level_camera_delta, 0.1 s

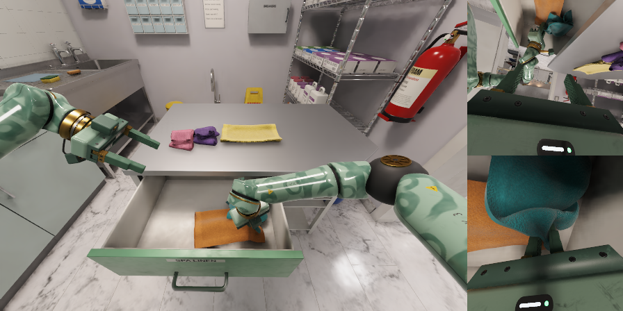R 64 522 267, 16 97 17, 89 -22 40, 15. L -211 243 292, 82 57 0, 0 1 100, 79. Base. Head 0 40. Camera 1221, 0 64 77, 100 0 0

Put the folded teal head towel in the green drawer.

R499495500500500500494 L500500500500500500500 B500500500
